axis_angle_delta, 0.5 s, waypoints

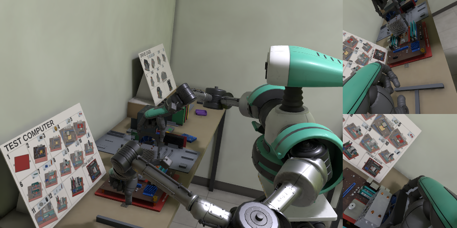R 496 -175 1004, 7 -2 -100, 96 -27 8, 51, tips 15 2 125, 15 91 125, 6 45 63, -10 42 56, -21 39 54. L 526 195 966, -1 0 -100, -18 98 0, 8, tips 17 -31 106, 18 -64 108, 6 -44 74, -10 -40 66, -22 -39 60. Base. Camera 434 1057 1565, -1 -94 -35, -99 -3 10

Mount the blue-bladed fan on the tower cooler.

right position: 0.0 0.0 -1.2; gripper: 3.6; thumb: 0.1 2.1 -0.1; index: 0.1 -2.1 0.0; middle: 0.0 0.0 0.0; ring: 0.0 0.0 -0.1; little: 0.1 0.0 0.0
left position: 0.0 0.0 0.0; thumb: -0.1 0.0 0.0; index: 0.0 0.0 0.0; middle: 0.0 0.0 0.0; ring: 0.0 0.0 0.0; little: 0.0 0.0 0.0
base: 0.0 0.0 0.0
